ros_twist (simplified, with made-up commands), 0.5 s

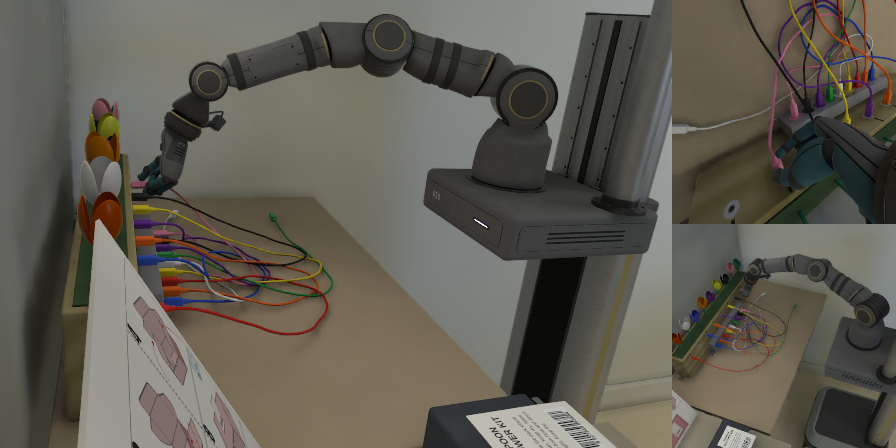R 696 -160 99, 56 -56 -62, 5 76 -65, 6, tips 5 26 104, 14 51 105, 6 38 53. Base. Camera 740 908 413, -34 -88 -33, -94 33 10

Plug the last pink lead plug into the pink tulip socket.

twist: {linear: {x: -0.008, y: 0.001, z: -0.001}, angular: {x: 0.00, y: -0.08, z: 0.13}}
gripper: {position: 0.008}
thumb: {thumb_x: 0.007, thumb_y: 0.003, thumb_z: -0.001}
index: {index_x: -0.002, index_y: -0.001, index_z: 0.000}
middle: {middle_x: 0.000, middle_y: 0.000, middle_z: 0.009}
cmd_vel: {linear: {x: 0.000, y: 0.000}, angular: {z: 0.000}}
